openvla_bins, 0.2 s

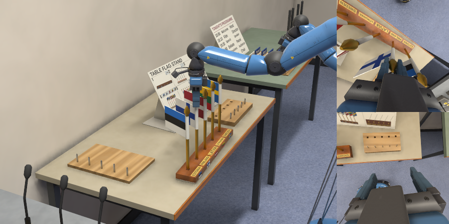R 558 -268 2522, -33 71 62, 37 -51 78, 94. L 117 -38 2094, 3 92 38, -8 38 -92, 24. Base. Camera 1865, -1 -92 -40

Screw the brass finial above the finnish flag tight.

128 128 128 128 128 128 255 128 128 128 128 129 128 124 128 128 128
